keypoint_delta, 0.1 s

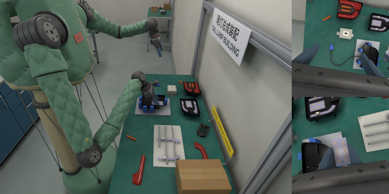R 75 693 914, 57 82 -2, -4 0 -100, 39. L 112 494 1259, 35 93 -5, -14 0 -99, 110. Base. Camera 1616, 0 58 81, 100 0 0

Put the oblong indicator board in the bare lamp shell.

R473504553499500460501501537 L500500500 B500500500
